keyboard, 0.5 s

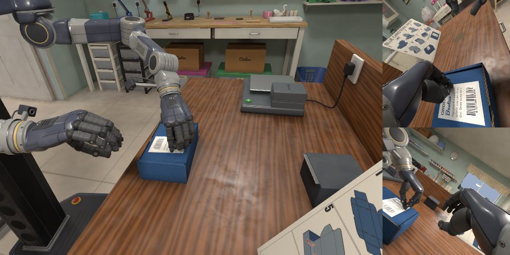R -181 275 367, 70 71 10, 70 -71 8, 27, tips 15 26 125, 21 68 126, 4 68 125, -13 69 122, -28 71 109. L -63 370 483, 5 98 -18, -25 18 95, 0, tips 13 -44 121, 23 -49 125, 3 -51 124, -13 -53 122, -28 -55 109. Base. Camera 448, -2 54 84, 100 4 0

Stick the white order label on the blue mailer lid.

R> z22 thumb 0 -4 0 index 0 4 0 middle 0 4 0 ring 0 6 0 little 0 4 0 L> a8 r44 w42 z53 thumb -1 22 0 index -2 -26 -2 middle 1 -22 -1 ring 0 -22 -1 little 1 -23 -1
